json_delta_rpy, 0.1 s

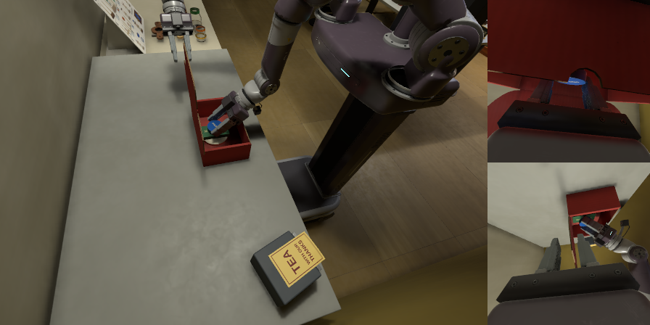R 580 -200 193, 0 71 -71, -100 -2 -2, 34. L 516 0 61, 72 0 -69, 1 100 1, 54. Base. Camera 615 531 615, -23 -53 -81, -96 27 9

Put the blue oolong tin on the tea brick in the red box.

{"left": {"position": {"x": 0.0, "y": -0.2, "z": -0.6}, "grip": 0.77}}
